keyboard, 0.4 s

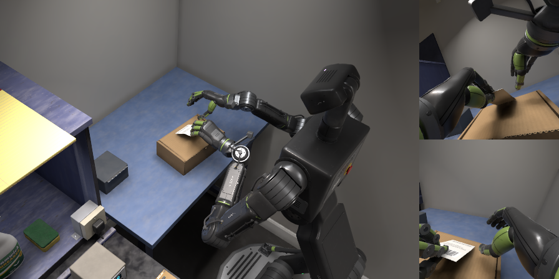R 39 1144 1284, -66 74 -12, -62 -45 64, 54, tips 15 12 124, 21 81 126, 4 81 125, -13 82 121, -27 84 109. L 51 1143 1178, -59 55 59, 52 82 -24, 0, tips 14 -40 124, 21 -50 125, 4 -53 124, -13 -47 121, -27 -49 110. Base. Camera 1294, 6 71 70, 100 -9 0

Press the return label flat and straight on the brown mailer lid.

R> a41 f22 s29 q2 L> d8 f31 s8 k4 l4
